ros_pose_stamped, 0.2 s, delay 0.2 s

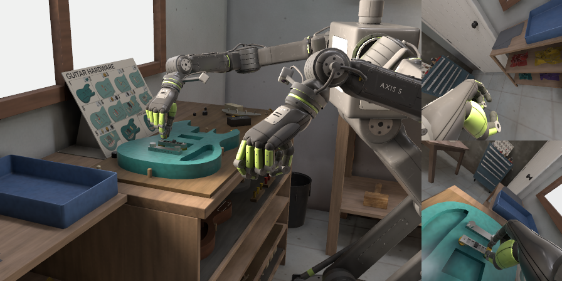R 600 -15 95, 2 4 -100, 45 89 4, 0, tips 15 36 124, 16 56 126, 6 45 63, -10 43 56, -22 42 51. L 364 578 185, 0 0 -100, -92 -39 0, 11, tips 17 -28 106, 17 -65 108, 7 -44 74, -10 -40 66, -21 -39 59. Base. Camera 457 1360 496, 0 -96 -29, -100 -1 1
right_pose: {position: {x: 0.6001, y: -0.0149, z: 0.0950}, orientation: {x: 0.229, y: 0.973, z: 0.022, w: 0.003}}
right_gripper: {position: 0.0000}
right_thumb: {thumb_x: 0.0148, thumb_y: 0.0356, thumb_z: 0.1239}
right_index: {index_x: 0.0160, index_y: 0.0559, index_z: 0.1255}
right_middle: {middle_x: 0.0064, middle_y: 0.0452, middle_z: 0.0631}
right_ring: {ring_x: -0.0099, ring_y: 0.0430, ring_z: 0.0559}
right_little: {little_x: -0.0219, little_y: 0.0422, little_z: 0.0509}
left_pose: {position: {x: 0.3637, y: 0.5780, z: 0.1855}, orientation: {x: 0.833, y: -0.553, z: -0.001, w: 0.000}}
left_gripper: {position: 0.0115}
left_thumb: {thumb_x: 0.0174, thumb_y: -0.0280, thumb_z: 0.1062}
left_index: {index_x: 0.0173, index_y: -0.0655, index_z: 0.1083}
left_middle: {middle_x: 0.0066, middle_y: -0.0436, middle_z: 0.0741}
left_ring: {ring_x: -0.0097, ring_y: -0.0399, ring_z: 0.0661}
left_little: {little_x: -0.0211, little_y: -0.0394, little_z: 0.0592}
base: {forward: 0.0000, left: 0.0000, turn_left: 0.000}

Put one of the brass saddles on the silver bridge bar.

right_pose: {position: {x: 0.6012, y: -0.0150, z: 0.0938}, orientation: {x: 0.229, y: 0.973, z: 0.022, w: 0.003}}
right_thumb: {thumb_x: 0.0172, thumb_y: 0.0487, thumb_z: 0.1199}
right_index: {index_x: 0.0180, index_y: 0.0430, index_z: 0.1206}
right_middle: {middle_x: 0.0064, middle_y: 0.0452, middle_z: 0.0629}
right_ring: {ring_x: -0.0101, ring_y: 0.0433, ring_z: 0.0558}
right_little: {little_x: -0.0212, little_y: 0.0414, little_z: 0.0515}
left_pose: {position: {x: 0.3638, y: 0.5782, z: 0.1854}, orientation: {x: 0.833, y: -0.553, z: -0.001, w: 0.000}}
left_thumb: {thumb_x: 0.0172, thumb_y: -0.0280, thumb_z: 0.1062}
left_index: {index_x: 0.0172, index_y: -0.0652, index_z: 0.1083}
left_middle: {middle_x: 0.0065, middle_y: -0.0436, middle_z: 0.0737}
left_little: {little_x: -0.0217, little_y: -0.0395, little_z: 0.0588}
base: {forward: 0.0001, left: 0.0000, turn_left: 0.000}
